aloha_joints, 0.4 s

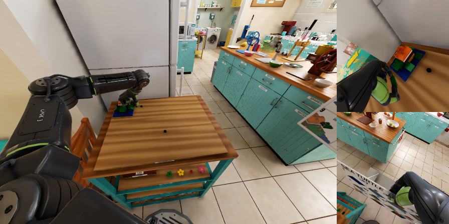R joints 133 52 -86 45 -104 113 -129, 477 -504 1290, 7 41 -91, 54 -78 -32, 0, tips 15 40 124, 18 53 125, 4 53 125, -13 52 121, -27 51 109. L joints 101 56 -107 87 67 -105 125, 494 449 939, -2 0 -100, 12 -99 0, 16, tips 17 -25 107, 18 -67 108, 7 -45 62, -10 -42 56, -22 -42 51. Torso joints 383. Base. Head 24 41. Camera 100 33 1360, 69 30 -66, 40 -92 0
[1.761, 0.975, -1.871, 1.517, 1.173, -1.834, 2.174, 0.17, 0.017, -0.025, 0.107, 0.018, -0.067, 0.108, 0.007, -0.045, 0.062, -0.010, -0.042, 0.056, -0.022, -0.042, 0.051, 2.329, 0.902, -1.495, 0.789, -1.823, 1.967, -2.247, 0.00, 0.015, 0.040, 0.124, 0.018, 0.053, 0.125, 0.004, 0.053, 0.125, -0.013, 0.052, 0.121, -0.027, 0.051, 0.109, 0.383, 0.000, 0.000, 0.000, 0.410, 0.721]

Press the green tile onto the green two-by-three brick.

[1.772, 0.960, -1.890, 1.283, 1.241, -1.891, 2.227, 0.01, 0.017, -0.029, 0.105, 0.018, -0.062, 0.106, 0.007, -0.045, 0.062, -0.010, -0.042, 0.057, -0.021, -0.042, 0.051, 2.332, 0.898, -1.496, 0.781, -1.825, 1.968, -2.251, 0.00, 0.019, 0.060, 0.116, 0.019, 0.038, 0.119, 0.004, 0.051, 0.125, -0.012, 0.050, 0.120, -0.027, 0.051, 0.109, 0.383, 0.000, 0.000, 0.000, 0.410, 0.721]
